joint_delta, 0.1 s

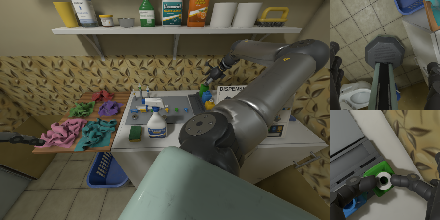R joints 54 127 -78 74 -44 34 144, 196 -871 1005, 48 -20 -85, 2 -97 24, 18, tips 0 -20 129, 23 79 145, 0 15 131, -23 79 145. L joints 143 10 -117 96 -69 50 -98, 484 29 1132, 0 0 -100, 0 -100 0, 126, tips 0 76 145, 23 -74 147, 0 -74 147, -23 -74 147. Torso joints 673. Base. Head -61 42. Camera 93 -76 1406, 36 -64 -68, -87 -49 0

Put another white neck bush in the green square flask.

R487484502471490529498485t500506497i500500500m500493497r500500500 B500500500
